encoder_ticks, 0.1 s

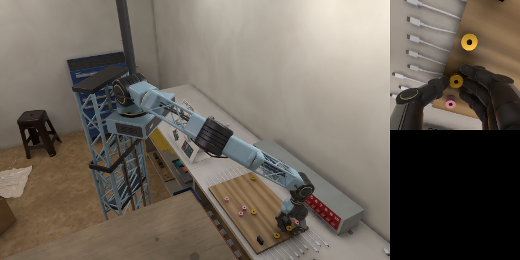R joints 26 92 48 61 -68 53 -124, 868 -47 43, -1 1 -100, -88 47 1, 25, tips 0 -23 175, 30 19 177, 0 26 178, -30 20 177. Torso joints 797. Base. Camera 759 -1016 1156, -30 79 -53, 94 34 -2
2349,3100,2596,2742,1269,2653,635,25,0,-23,175,30,19,177,0,26,178,-30,20,177,797,0,0,2048

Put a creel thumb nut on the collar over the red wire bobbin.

2356,3076,2596,2769,1275,2657,645,10,0,-17,173,30,18,177,0,18,176,-30,20,176,797,0,0,2048
